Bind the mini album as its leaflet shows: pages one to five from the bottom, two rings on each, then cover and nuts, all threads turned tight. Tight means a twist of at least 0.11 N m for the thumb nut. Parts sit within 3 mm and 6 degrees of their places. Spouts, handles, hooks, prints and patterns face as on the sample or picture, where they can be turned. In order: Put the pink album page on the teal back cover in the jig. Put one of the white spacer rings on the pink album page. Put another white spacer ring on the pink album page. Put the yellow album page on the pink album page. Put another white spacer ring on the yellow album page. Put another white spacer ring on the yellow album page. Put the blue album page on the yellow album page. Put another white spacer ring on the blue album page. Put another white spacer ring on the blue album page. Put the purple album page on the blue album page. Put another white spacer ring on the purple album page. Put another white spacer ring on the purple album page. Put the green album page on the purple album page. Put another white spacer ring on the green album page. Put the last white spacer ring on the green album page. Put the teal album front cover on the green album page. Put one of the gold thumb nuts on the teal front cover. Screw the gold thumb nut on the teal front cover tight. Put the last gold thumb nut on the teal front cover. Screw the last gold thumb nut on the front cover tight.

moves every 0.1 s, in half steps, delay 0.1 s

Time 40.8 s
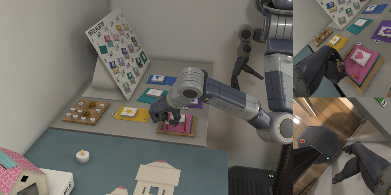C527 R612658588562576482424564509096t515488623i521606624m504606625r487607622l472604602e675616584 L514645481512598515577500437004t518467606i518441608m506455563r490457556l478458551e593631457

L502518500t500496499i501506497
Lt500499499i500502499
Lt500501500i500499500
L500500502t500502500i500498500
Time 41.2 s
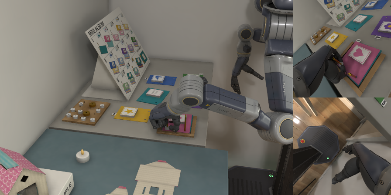C527 R612658588562576482424564509096t515488623i521606624m504606625r487607622l472604602e675616584 L514648481512598515578500437004t518467606i518441608m506455563r490457556l478458551e594632458

Lt500504501i500496500
Lt500505500i499495500
hold
Lt500503500i499496501
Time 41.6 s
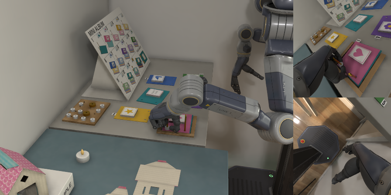C527 R612658588562576482424564508096t515488623i521606624m504606625r487607622l472604602e675616584 L514648481512598515578500437010t518471607i518438607m506455563r490457556l478458551e594632458

Lt500499500
Li499497501
Li499497501
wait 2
L500486502498500500500e499494488
L500468502496500502500i499497502e493488479
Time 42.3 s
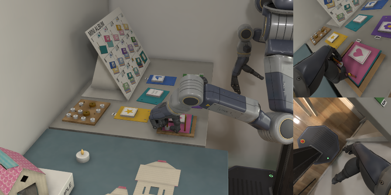C527 R612658588562576482424564509096t515488623i521606624m504606625r487607622l472604602e675616584 L514648481512598515578500437011t518471606i518436608m506455563r490457556l478458551e594631457

L502444500496500502500i500498501m500501503r500501502l500501501
L500424502496498502500i500501499m500501506r500500504l500500503
L490422503496492502500r500501504l501502505
L479434507496486502500t499501500i500501499m500500506r500503504l500501503
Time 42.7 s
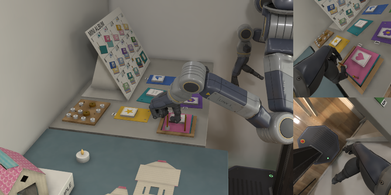C527 R612658588562576482424564509096t515488623i521606624m504606625r487607622l472604602e675616584 L513635481510599512578500438011t518471606i517434608m506457567r490457558l478459553e589626450

L461462507496476502500m500500506r500503504l501502504
L447488509496466502500r500500503
L441498511496462502500r500499504l501501503e472490499
L439500512496462502500r500500502e468488498
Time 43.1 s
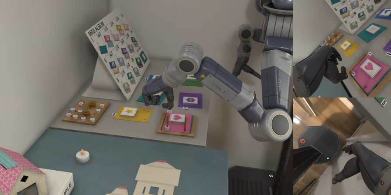C527 R612658588562576482424564509096t515488623i521606624m504606625r487607622l472604602e675616584 L503628482506599511590499455011t517472606i517434608m506457573r490459563l479461557e581623448

L439500512494462503500m500500501r500500502l500500502
L439500512494462503500r500501501
L439498512494462503500
L439498512496462502500
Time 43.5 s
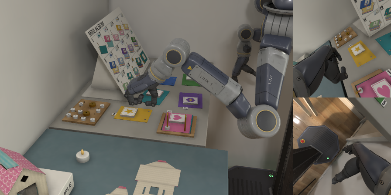C527 R612658588562576482424564509096t515488623i521606624m504606625r487607622l472604602e675616584 L489628484502600509599499483012t517472606i517434608m506457574r490460566l478461560e571620449

L441498511496462502500
L441498511494462501500
L439498512494462501500e440470518
L439498512494462501500e440468522
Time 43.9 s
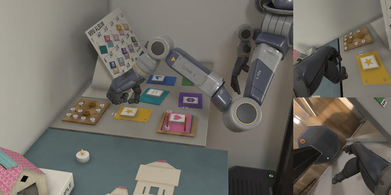C527 R612658588562576482424564509096t515488623i521606624m504606625r487607622l472604602e675616584 L475628487500600505599499512012t517472606i517434608m506457574r490460566l478461560e558615453

L441498511494462501500e439468530
L441498511496462500500e438466536
L441498511496462499500
L443502511496464499500
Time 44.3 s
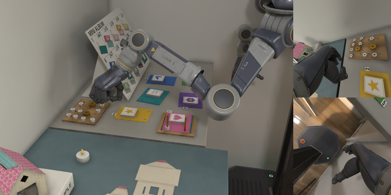C527 R612658588562576482424564509096t515488623i521606624m504606625r487607622l472604602e675615584 L461628489500600502592499540012t517472606i517434608m506457574r490460566l478461560e545607461

L453518510496470500500
L467534506498478500500
L482544504500488502500
L494546501500496502500
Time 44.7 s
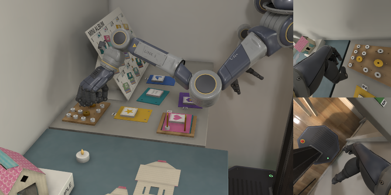C527 R612658588562576482424564508096t515488623i521606624m504606625r487607622l472604602e675615584 L451634491501600500582499558012t517472606i517434608m506457574r490460566l478461560e539605468

L500544500
L500534500
L502518502
hold
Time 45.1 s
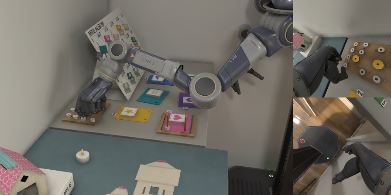C527 R612658588562576482424564509096t515488623i521606624m504606625r487607622l472604602e675615584 L451643491500600500581500558012t517472606i517434608m506457574r490460566l478461560e541608469

hold
hold
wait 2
L502506500
L502514498
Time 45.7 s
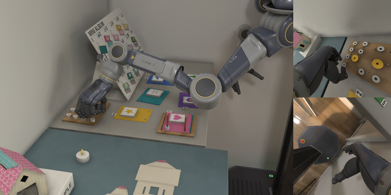C527 R612658588562576482424564508096t515488623i521606624m504606625r487607622l472604602e675615584 L451643491500600500581500558012t517472606i517434608m506457574r490460566l478461560e541608469

L502516498e502500498
L502514500e500500498
L502512500
L502512502
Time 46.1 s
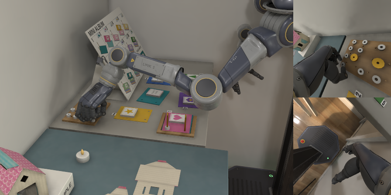C527 R612658588562576482424564508096t515488623i521606624m504606625r487607622l472604602e675615584 L451646490500600500581500558012t517472606i517434608m506457574r490460566l478461560e542609469

hold
hold
Lt500496500i500504500
Lt501495500i501505500
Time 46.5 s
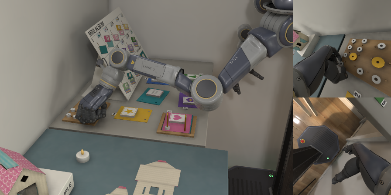C527 R612658588562576482424564508096t515488623i521606624m504606625r487607622l472604602e675615584 L451647490500600500581500558011t517471606i517434608m506457574r490460566l478461560e542609469

hold
L502500500t500497500i500505500
Li500504500
hold
